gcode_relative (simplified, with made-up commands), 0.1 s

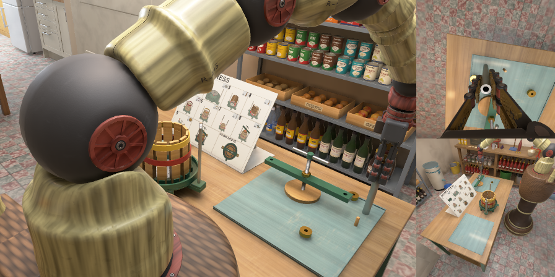R 788 -213 150, 0 0 -100, -100 -8 0, 18. Base. Camera -144 -268 678, 72 50 -48, 59 -81 4

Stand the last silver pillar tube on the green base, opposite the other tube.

G91 G1 X0.2 Y-0.1 Z4.8 A0.0 B0.0 C0.0 S8.7
